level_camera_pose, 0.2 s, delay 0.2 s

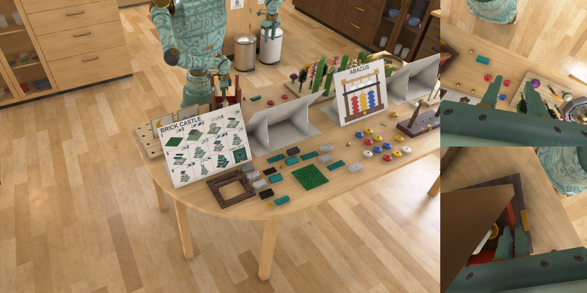R -2 1122 1599, 0 99 -12, -6 12 99, 6. L 275 879 1843, 0 100 0, 80 0 59, 40. Base. Camera 1209, -1 69 72, 100 2 0
R500780650500599488494512599006 L569720711500600500580500559040 B500500500

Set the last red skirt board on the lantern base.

R500784650500599487494513599021
